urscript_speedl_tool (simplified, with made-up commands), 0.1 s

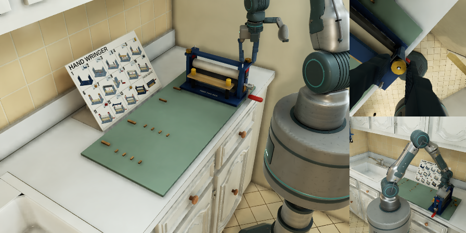R 326 654 1293, 5 100 -1, 99 -5 -14, 33. Base. Camera 852, -1 60 80, 100 2 0

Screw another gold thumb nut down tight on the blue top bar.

speedl(in_tool([-0.002, -0.021, -0.002, -0.07, 0.04, -0.03]), a=5)
rq_move(215)
set_base([0.000, 0.000, 0.00])
